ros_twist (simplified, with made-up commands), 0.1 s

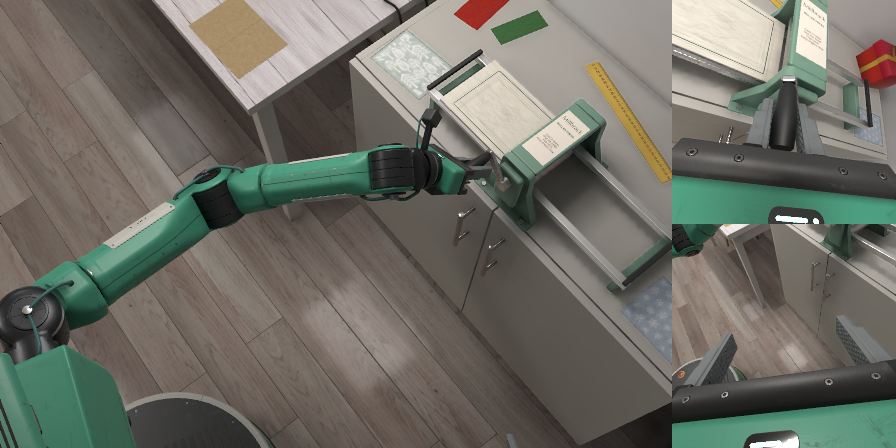R 630 -219 1072, 22 81 -54, 97 -25 1, 110. L 891 223 961, 82 -4 -57, 23 -89 39, 24. Camera 483 -274 2151, 10 39 -92, 92 -40 -7

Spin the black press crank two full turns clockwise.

right_twist: {linear: {x: -0.001, y: -0.006, z: 0.000}, angular: {x: 0.00, y: 0.00, z: -0.01}}
right_gripper: {position: 0.110}
left_twist: {linear: {x: 0.050, y: -0.171, z: 0.036}, angular: {x: 0.00, y: 0.00, z: -0.01}}
left_gripper: {position: 0.018}
